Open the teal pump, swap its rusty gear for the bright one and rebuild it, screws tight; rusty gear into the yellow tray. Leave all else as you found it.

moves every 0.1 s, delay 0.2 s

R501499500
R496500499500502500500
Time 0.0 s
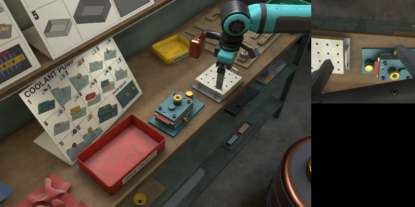C546 R565692469500600500457500410110

R487501497500506500500
R474504494500514500500
R462506492500522500500
R451508489500531500500
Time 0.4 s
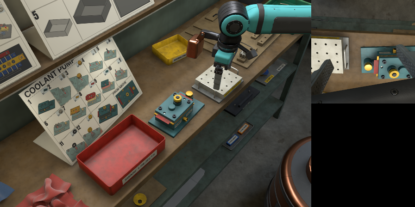C546 R561693468500600500451500413110

R443509487500538500500
R442510486500540500500
R445510487500536501500
R455508490500528501500
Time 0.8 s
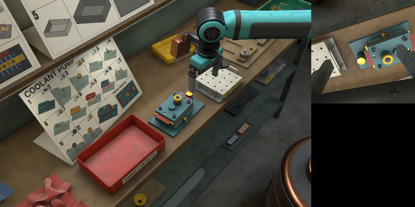C546 R541697463501600500419501441110

R465505492500520501500
R478503495500512500500
hold
R498499500
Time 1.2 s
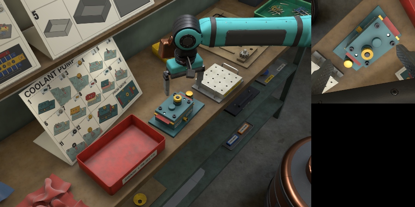C546 R527700460500600500406500467110

hold
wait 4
R502497501
R503497501
hold
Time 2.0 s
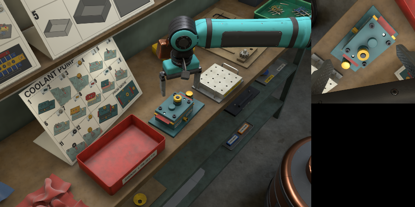C546 R526700460500600500405500468110

hold
hold
R507507506500500501460
R515516512500500501460
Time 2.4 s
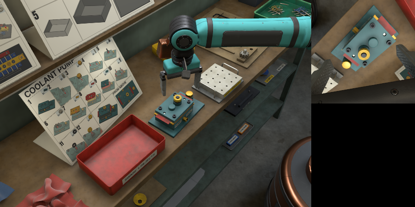C546 R526699460500600500405500468110

R524528519500500500460
R527534522500500500460
R522536518500500500460
R515532512500500500460
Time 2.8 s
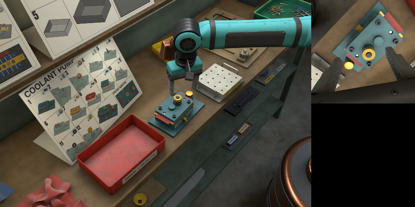C546 R532706465500600500405500468070

R507521505500500500470
hold
R502501501
hold
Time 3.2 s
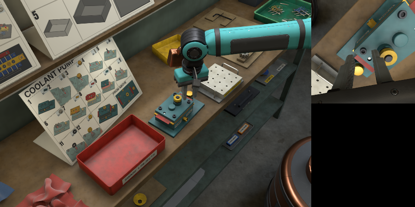C546 R536717469500600500405500468021

hold
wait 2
R501501500
R500504500
R500507500
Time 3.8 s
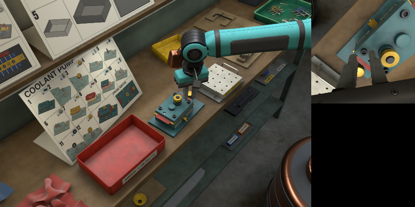C546 R536717469500600500405500468021

R500507500
R501508500
R501509500
R501507500
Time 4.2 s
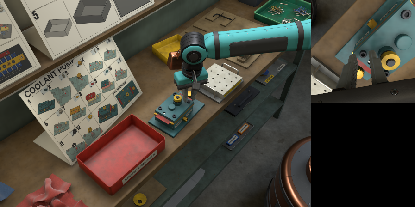C546 R536720468500600500405500468021

R501503501500500500479
hold
hold
hold
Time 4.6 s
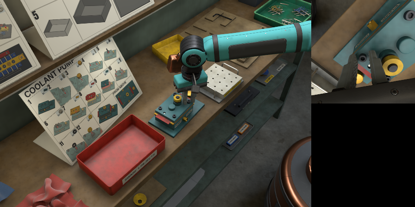C546 R536723468500600500405500468012

R501498500500497501500
R501498500500477501500
R501498500500455500500
R501498500500439500500
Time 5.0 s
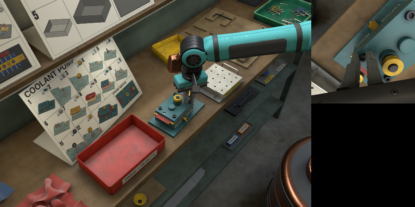C546 R536723468500600500408500461012

R501498500500435500500
R501498500499434501500
R501498501499434501514
R501498501499450500503
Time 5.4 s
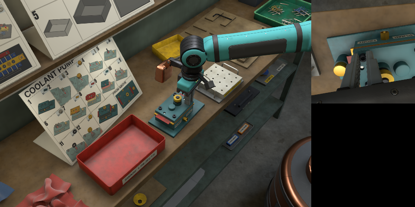C546 R536723468500600501452501412012

R501498501500472500500
R501498499
R501498496
R497499495
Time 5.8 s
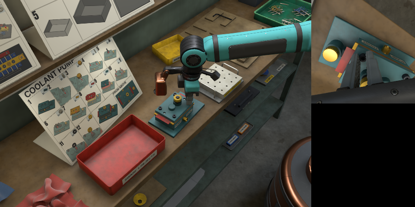C546 R536723468500600500507500400015

R492499496
R491499499
R494499503
R502499506
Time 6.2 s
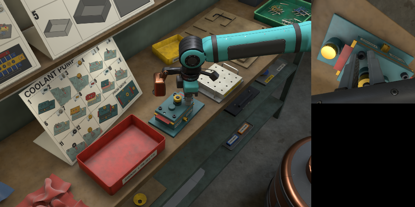C546 R534722468500600501506501400016

R510498507
R515498506
R517498505
R514498502
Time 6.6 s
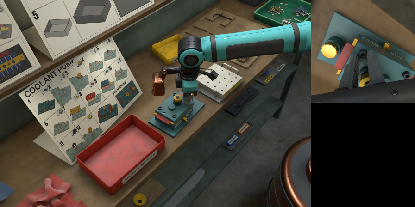C546 R535723469500600500506500400016

R509498498
R501499495
R493499494
R488499495
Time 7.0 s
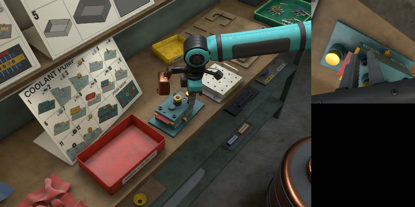C546 R538722469500600500506500400015

R485499496
R488499499
R494499504
R502498506
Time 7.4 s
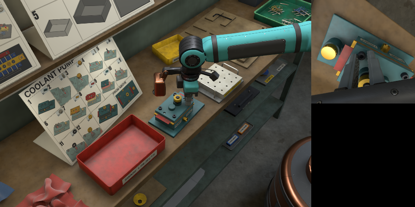C546 R534723468500600501506501400016

R510498507
R515498506
R518498505
R515498502
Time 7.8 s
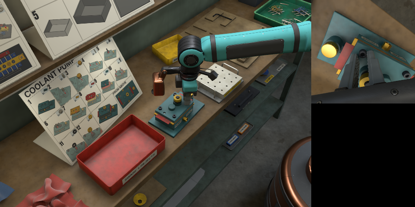C546 R535723469500600500506500400016

R509498498
R500499495
R493499494
R487499495
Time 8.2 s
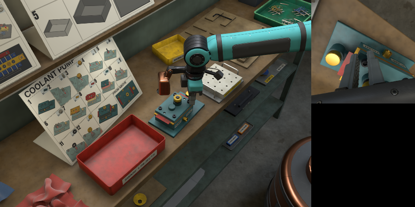C546 R538722469500600500506500400015

R486499496
R488499499
R494499503
R502498506
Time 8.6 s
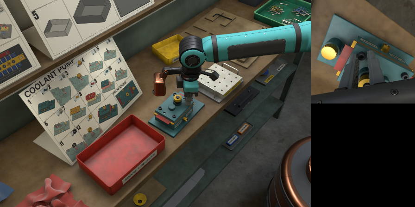C546 R534723468500600501506501400016

R510498508
R515498506
R517498505
R514499502
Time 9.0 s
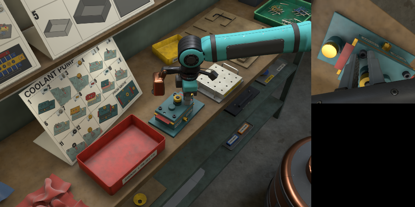C546 R535723469500600500506500400016

R509499498500500500500
R501499495
R493499494
R487499495
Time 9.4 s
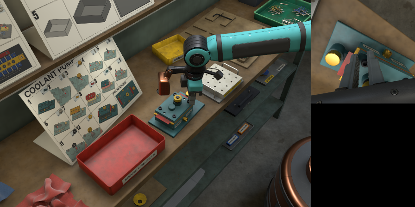C546 R538723469500600500506500400015

R485499496
R488498499
R494498503
R502498506
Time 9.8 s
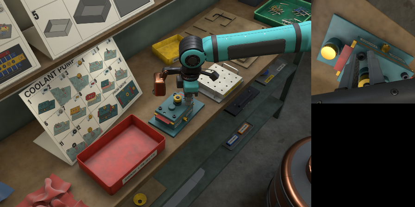C546 R534723468500600500506500400015

R510498508
R515498506
R518499505
R515499502
